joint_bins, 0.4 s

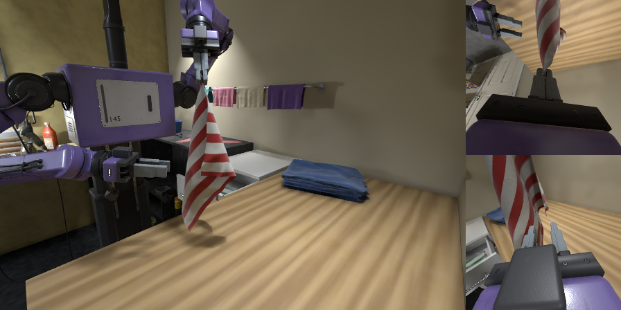R joints -4 57 147 140 7 15 -152, 425 -53 1058, 64 76 -10, 77 -64 0, 30. L joints 162 32 52 113 -24 -70 43, 451 57 1279, 34 -25 -91, 58 81 0, 5. Torso joints 829. Base. Camera 900 -297 1230, -67 70 -26, 72 69 1

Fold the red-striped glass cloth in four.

128 128 128 128 128 128 128 82 128 128 128 128 128 128 128 0 128 128 128 128
